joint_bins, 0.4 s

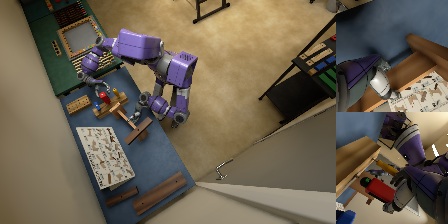R joints 0 67 5 90 -23 91 -18, 343 -302 986, 62 78 -1, -78 62 1, 62, tips 15 8 124, 21 85 125, 4 86 126, -13 86 122. L joints 53 20 -85 120 -18 -87 -107, 412 -47 891, 97 -25 -1, 0 -2 100, 63, tips 15 -9 124, 21 -87 125, 4 -88 125, -13 -88 122. Torso joints 461. Base. Camera 585 457 2111, -29 -23 -93, -50 87 -6

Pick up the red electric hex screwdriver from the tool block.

169 117 97 136 116 108 144 131 128 134 128 128 122 128 128 122 128 129 123 128 128 128 128 128 128 128 128 128 128 128 128 128 128 128 128 128 128 128 128 128 128 128 128 128
